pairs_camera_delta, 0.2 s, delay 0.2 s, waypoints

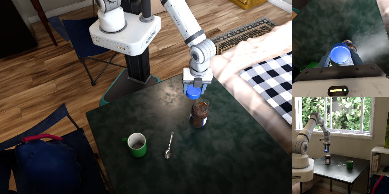R 207 -28 892, 5 58 81, 100 2 -7, 64. Camera 1610, -6 -60 -80

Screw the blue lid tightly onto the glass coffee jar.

position x=+37 y=+36 z=-12 rotation rx=-1.3 ry=-2.6 rz=-5.3 grip=-12
